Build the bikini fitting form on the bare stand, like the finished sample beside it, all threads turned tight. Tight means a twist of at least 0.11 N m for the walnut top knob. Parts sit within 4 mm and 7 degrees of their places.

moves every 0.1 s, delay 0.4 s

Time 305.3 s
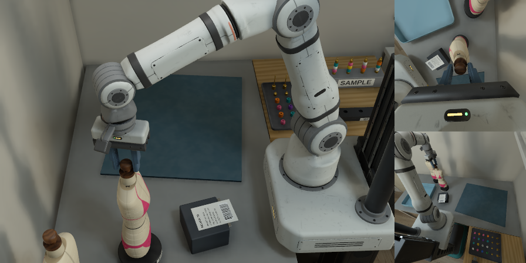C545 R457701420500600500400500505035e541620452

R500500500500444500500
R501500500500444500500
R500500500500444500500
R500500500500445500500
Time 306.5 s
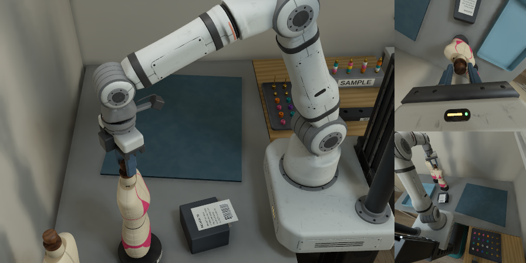C545 R457702420500600500567500426035e541620452

hold
R500500500500500500480
hold
hold
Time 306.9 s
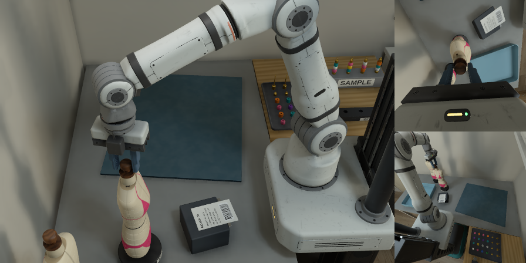C545 R457702420500600500599500484035e541620452

hold
hold
hold
R500500500500520500500
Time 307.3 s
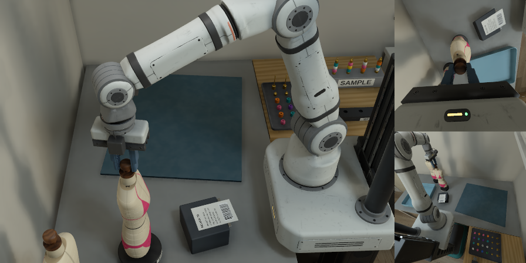C545 R457702420500600500599500486027e541620452

R500501500500539500500
R500502500501549500500
R501502500501550500500
R501503500500550500500
R501503500500550500500
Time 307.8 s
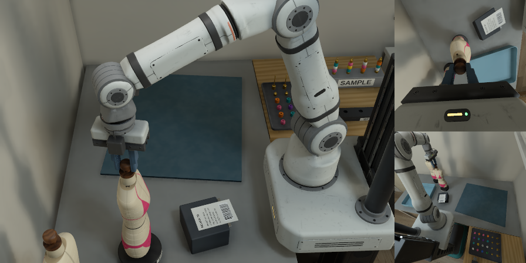C545 R457702420500600500597500477026e541620452

R501503500500550500500
R501503500500550499500
R501503500500550499500
R501503500500549499500
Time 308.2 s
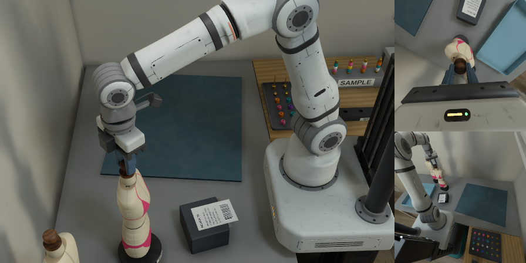C545 R457702420500600500560500420026e541620452

R501503500500543500500
R501503500500535500500
R501503500500527499500
R501503500500521499500
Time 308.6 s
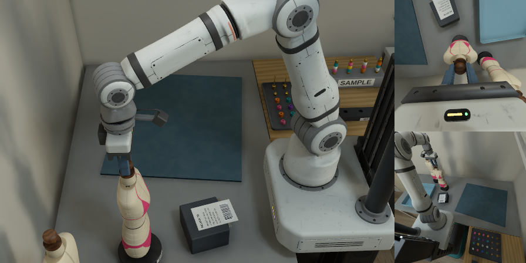C545 R457702420500600500493500400026e541620452

R501503500500515499500
R501503500500511500500
R500503500500507500500
hold
